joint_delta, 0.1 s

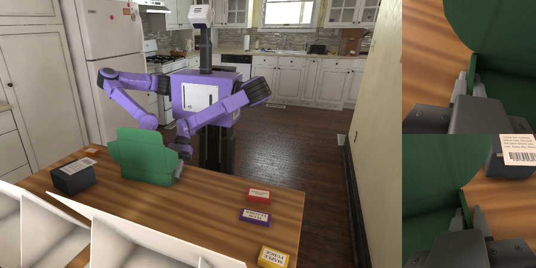R joints 110 40 53 125 -120 -83 124, 532 -147 39, 76 -9 -65, 0 -99 13, 21. L joints 111 20 55 120 -107 -91 147, 505 65 31, 73 12 -67, 14 -99 -2, 13. Torso joints 728. Base. Camera 1225 524 582, -83 -39 -41, -42 91 -1

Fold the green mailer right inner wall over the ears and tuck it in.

R495496499489500504499495 L490491494486496499507496 B500500500
